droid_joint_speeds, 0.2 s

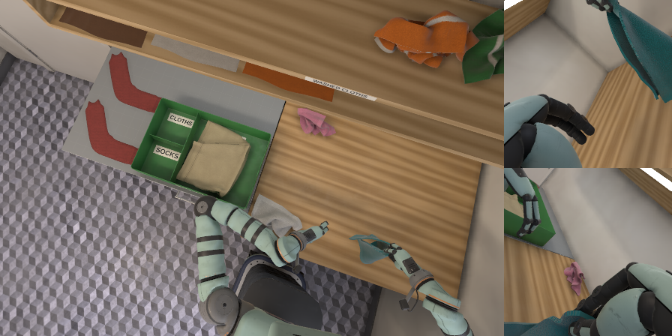R joints 53 84 -9 127 117 -75 36, 450 -204 1088, 17 17 -97, 69 68 24, 0, tips 13 33 105, 18 44 106, 2 40 106. L joints 78 53 -50 140 73 -93 91, 427 18 1010, 25 -20 -95, -75 58 -32, 48, tips 12 -9 104, 17 -70 105, 4 -69 105. Torso joints 190. Base. Camera 343 229 2073, 19 8 -98, 39 -92 0

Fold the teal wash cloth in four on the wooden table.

[0.22, -0.12, -0.11, -0.10, -0.07, -0.02, 0.03, 1.00, 0.000, 0.000, 0.000, 0.000, 0.000, 0.000, 0.000, 0.000, 0.000, -0.70, 0.13, 0.16, 0.10, -0.71, 0.94, -0.96, 0.41, 0.000, 0.000, 0.000, 0.000, 0.000, 0.000, 0.000, 0.000, 0.000, 0.000, 0.000, 0.000, 0.00]
